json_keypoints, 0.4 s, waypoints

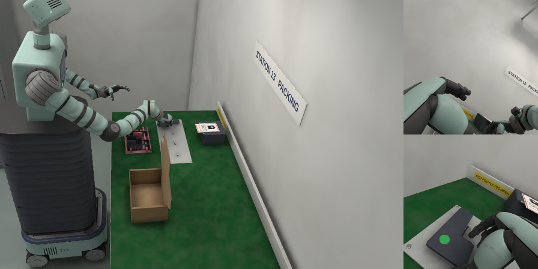R 564 49 21, -2 35 -94, 100 5 0, 36, tips 13 6 105, 13 72 106, 6 37 62. L 332 246 97, 41 -91 4, -82 -38 -42, 81, tips 13 10 103, 18 -89 104, 3 -89 105. Base. Camera 336 -1483 1123, 22 77 -59, 97 -20 11
{"right": {"points": [565.8, 6.9, 133.4, 536.1, 47.4, 20.9, 591.5, 50.2, 21.0], "thumb": [12.9, 6.3, 104.6], "index": [13.0, 72.0, 105.7], "middle": [5.6, 37.0, 62.0]}, "left": {"points": [283.8, 356.1, 91.8, 291.1, 227.2, 75.4, 373.7, 265.8, 118.0], "thumb": [12.7, 10.3, 103.3], "index": [17.8, -89.0, 104.3], "middle": [3.4, -89.5, 105.3]}, "base": [0.0, 0.0, 0.000]}

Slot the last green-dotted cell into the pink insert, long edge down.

{"right": {"points": [565.7, 7.0, 133.4, 540.3, 47.6, 21.0, 587.2, 50.0, 21.0], "thumb": [13.0, 13.2, 104.6], "index": [13.0, 66.1, 105.7], "middle": [5.6, 37.0, 62.1]}, "left": {"points": [283.8, 356.3, 92.0, 291.1, 227.4, 75.3, 373.7, 265.9, 117.9]}}
